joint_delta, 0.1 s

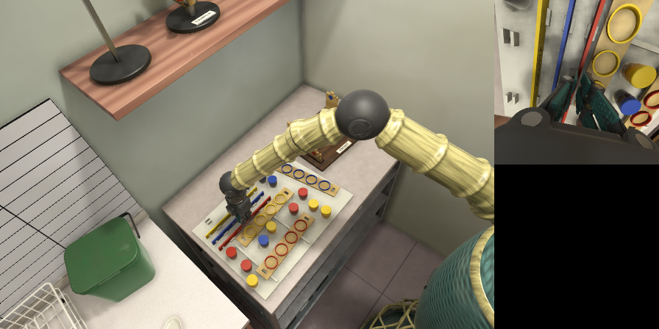R joints 126 -14 22 80 -13 -47 126, 807 119 63, -1 0 -100, -100 4 1, 10. Torso joints 662. Base. Camera 274 438 1123, 51 -38 -77, -74 -65 -16

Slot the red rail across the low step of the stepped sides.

R489496494500500512500500 B500500500
